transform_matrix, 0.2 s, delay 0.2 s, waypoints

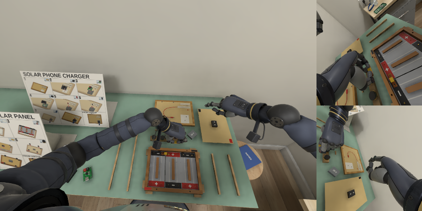R 493 -229 190, 33 8 -94, 57 78 27, 0, tips 32 78 94, 29 109 121, 5 40 64, -10 37 59, -22 38 54. L 394 -49 55, 0 0 -100, -7 100 0, 3, tips 18 -34 106, 19 -58 107, 7 -45 63, -10 -43 56, -22 -41 51. Base. Camera 125 8 678, 62 6 -79, 10 -99 0
right matrix: -0.752 0.569 0.332 0.493 0.624 0.777 0.084 -0.229 -0.210 0.270 -0.940 0.190; gripper: 0.000; thumb: 0.032 0.078 0.094; index: 0.029 0.109 0.121; middle: 0.005 0.040 0.064; ring: -0.010 0.037 0.059; little: -0.022 0.038 0.054
left matrix: -0.998 -0.070 -0.003 0.394 -0.070 0.998 0.001 -0.049 0.003 0.001 -1.000 0.055; gripper: 0.003; thumb: 0.018 -0.034 0.106; index: 0.019 -0.058 0.107; middle: 0.007 -0.045 0.063; ring: -0.010 -0.043 0.056; little: -0.022 -0.041 0.051
base: 0.000 0.000 0.000

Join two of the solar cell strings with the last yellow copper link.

right matrix: -0.752 0.569 0.332 0.493 0.624 0.777 0.084 -0.228 -0.210 0.270 -0.940 0.190; index: 0.028 0.109 0.121; ring: -0.010 0.038 0.059; little: -0.022 0.038 0.055
left matrix: -1.000 0.009 -0.003 0.354 0.009 1.000 0.001 -0.079 0.003 0.001 -1.000 0.057; gripper: 0.000; thumb: 0.018 -0.037 0.103; index: 0.020 -0.052 0.104; middle: 0.007 -0.044 0.063; little: -0.021 -0.041 0.051
base: 0.000 0.000 -0.001
